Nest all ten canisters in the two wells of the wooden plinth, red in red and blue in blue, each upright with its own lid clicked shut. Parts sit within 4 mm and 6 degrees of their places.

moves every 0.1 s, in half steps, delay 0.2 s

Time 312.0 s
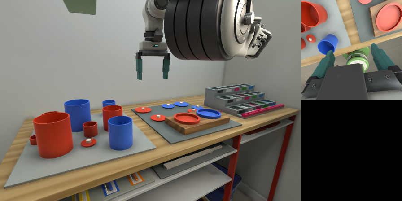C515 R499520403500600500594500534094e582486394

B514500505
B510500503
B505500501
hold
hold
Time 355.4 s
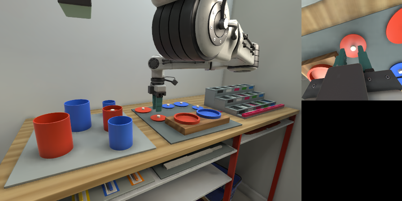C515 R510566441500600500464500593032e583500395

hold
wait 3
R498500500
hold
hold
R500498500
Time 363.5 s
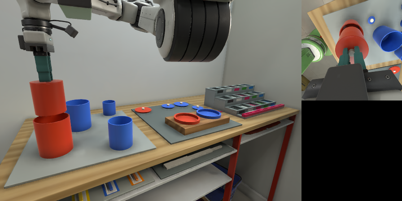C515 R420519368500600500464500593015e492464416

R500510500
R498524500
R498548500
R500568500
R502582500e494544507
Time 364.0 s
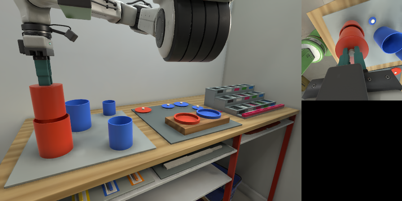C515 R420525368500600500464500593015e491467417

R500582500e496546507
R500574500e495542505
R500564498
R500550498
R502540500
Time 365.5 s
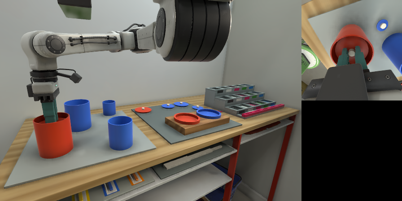C515 R420552368500600500464500593019e489484419

hold
R500486500
R500470500
R503444505e510462500
R509426515500500500513e520450501
R525432539e549456508
R544452564
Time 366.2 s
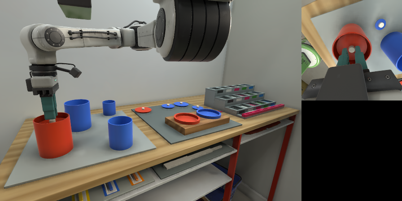C515 R421544369499600500464500593019e492477419

R556476582
R558496589
R560512591e595508507
R560520591
R560524589
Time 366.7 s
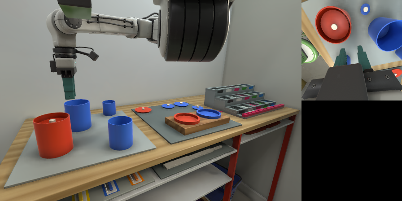C515 R433536388499600500464500593032e515475422

R560528589
R558530589
R558532589e566516490
R558532589
R559532587
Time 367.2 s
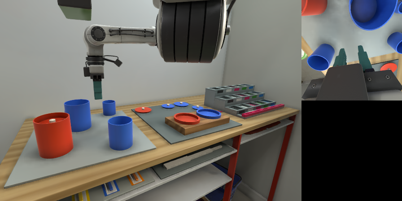C515 R449543412500600500464500593032e536481421

R559532587
R559532587
R558530589e536516488
R558532589e532512489
R558532589e525512492
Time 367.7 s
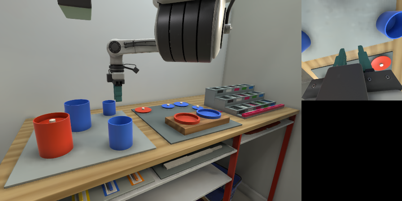C515 R464552435500600499464500593032e549487418

R559534587
R557530586
R557532586
R554532581
R550528574e496512501
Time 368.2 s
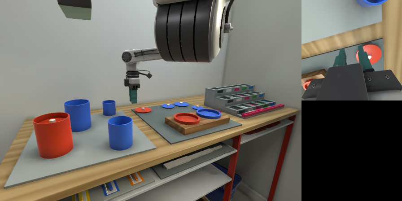C515 R479561459500600499464500593032e553492416

R535522552
R521514532
R509508515
hold
hold
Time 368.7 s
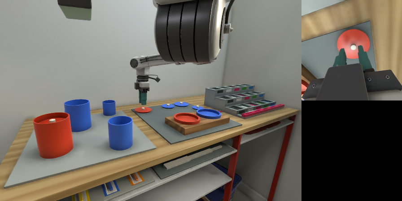C515 R489567473500600499464500593032e552495416

hold
hold
R500510500
R500522500
R500532498
R500532498500500500468
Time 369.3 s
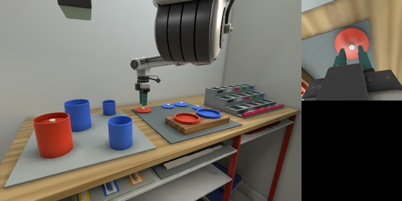C515 R489569474500600500464500593032e552496416

R500524500
R500516500
R500508500
hold
hold
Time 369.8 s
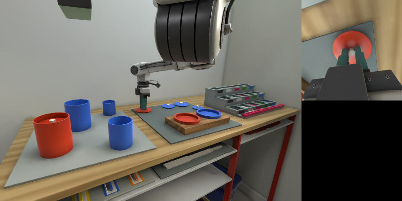C515 R489575473500600500464500593016e551500416

hold
R500486500
R500468500e501476502
R499440498e506460501
R494420490e511452499
R481412470e511450499
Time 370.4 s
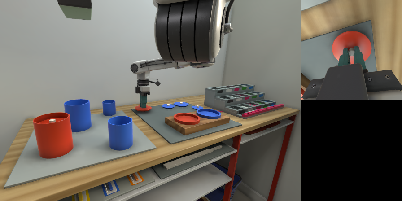C515 R489569473500600500464500593015e552495416

R467416449
R453432431
R447444421
R443460414e491468502
R442468409
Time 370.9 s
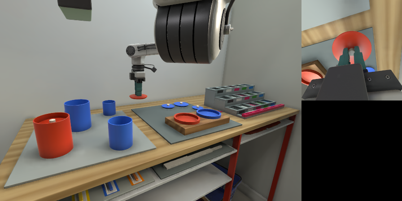C515 R480549459500600500464500593015e554484416

R440478409
R438482408
R438484408
R439486406e460482513
R439488406
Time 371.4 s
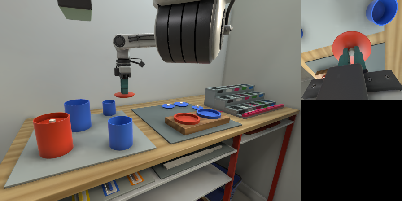C515 R464543435500600500464500593015e548480417

R440488409
R440488409
R441488407
R439488406e427484511
R438488408
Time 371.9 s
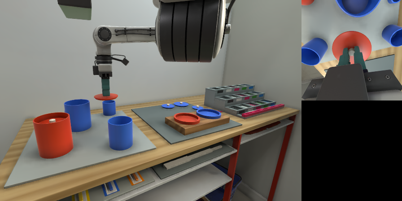C515 R448540411500600500464500593015e534477421

R440488409
R441488407
R441488407
R440490409e403488490
R443492414e407484485
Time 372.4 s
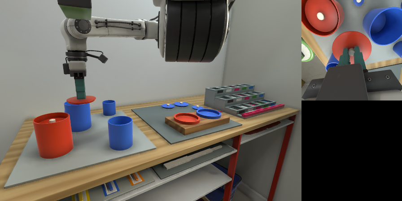C515 R432537386500600500464500593015e511474422

R447494423
R463496443
R478498464
R490500483
hold
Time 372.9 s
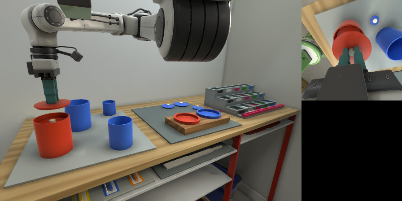C515 R421536369500600500464500593015e492471418

hold
hold
R500518500
R500536500
R500544500
R500542498
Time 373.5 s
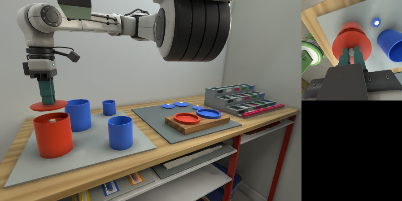C515 R420539368500600500464500593015e490474418

R500536498
R500528500e496508499
R500522500e498504500
R500528500e494516499
R500530500
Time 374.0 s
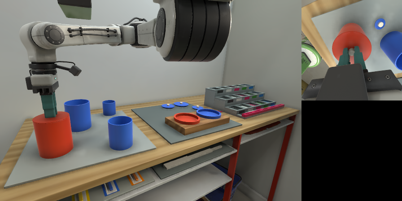C515 R420547368500600500464500593015e490478418

hold
hold
R500516500
R500504500
R500478500
R500446500
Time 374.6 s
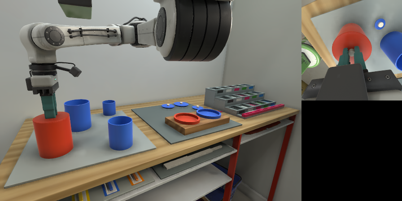C515 R420548368500600500464500593015e490478418

R501410502
R505394505e515432491
R516388518e532430494
R529392534e552442498
R547412553500498500500e573460504
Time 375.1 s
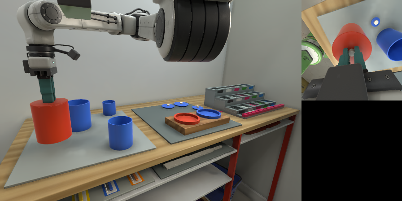C515 R421529369500600500464500593015e494466417

R562434567e589472506
R574456574
R580476576
R586494575500498500500
R589504574e614524497
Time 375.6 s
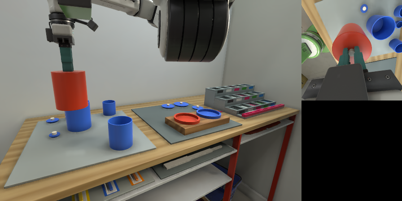C515 R436511385500600500463500593015e518461419

R592512568500498500500e610528490
R594516562e607530483
R597520557500498498500e609534478
R600520554e604536470
R601518550500498500500e608516457
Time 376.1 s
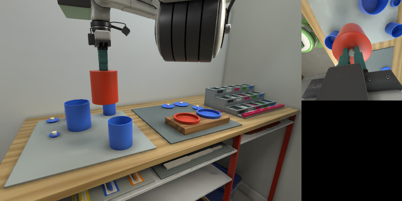C515 R460514403500600500462500592015e547469416

R602518544e607498444
R606518539e602506439
R609520535500498498500e594526439
R610518529e588536435
R610518523500498500500e584530428
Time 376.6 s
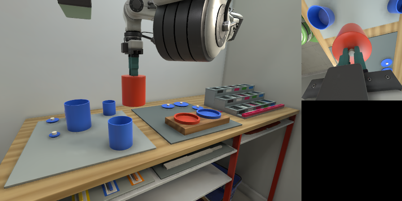C515 R487520416500600500460500592015e575474402

R611520517500498500500e581502415
R612520515e574496411
R613518510e565510411
R612520507500498500500e556528415
R607520502e550528416
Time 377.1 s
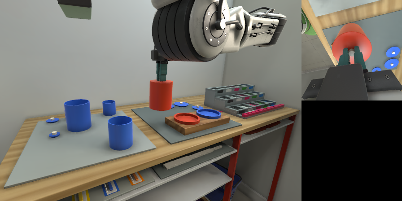C515 R517526421500600500459500591015e595479380

R596518497
R571514495
R544510498
R519504499
hold
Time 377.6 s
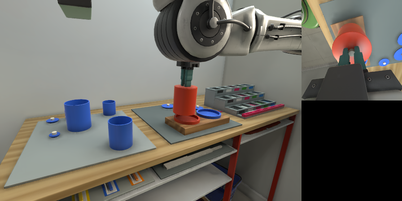C515 R541531421500600500458500591015e604485363

hold
R498498501500498500500
hold
hold
hold
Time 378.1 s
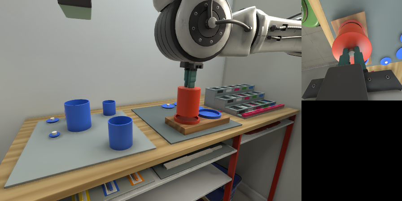C515 R542532421500600500457500590015e604486363

R500500498
R500504498
R500508500
R498508500
R498508500
R500508500
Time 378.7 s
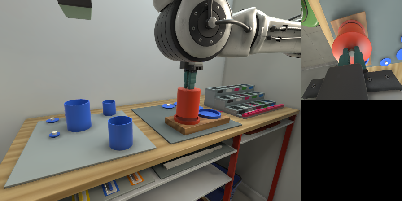C515 R542534421500600500457500590015e604487363

R500510500
R500508500
R500508500
R500508500
R500510498
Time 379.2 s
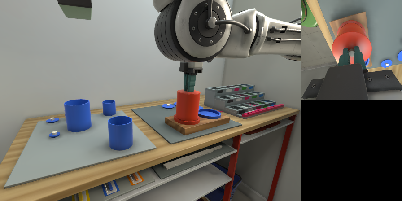C515 R542537422500600500457500590015e604489363

R500508498
R500506500
R500502500500500500510
R500502500500500500504
hold
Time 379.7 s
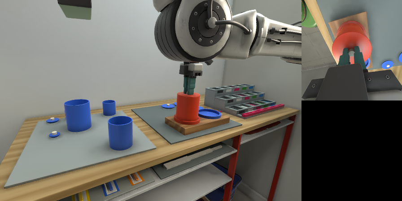C515 R542539421500600500457500590015e605491363

hold
hold
hold
hold
hold
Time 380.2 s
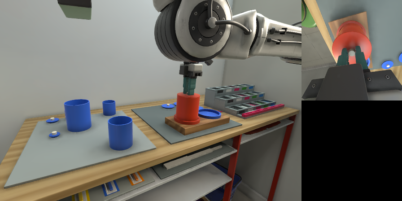C515 R542540421500600500457500590019e605491363

hold
R500486500
R496470499e501474504
R484450498
R466440498500500500512
R435448494
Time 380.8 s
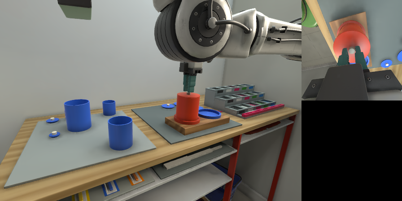C515 R541534421500600500457500590019e604487364

R407464491e467460566
R393482490500498500500e456464578
R391492489
R390500487500498500500
R390502487
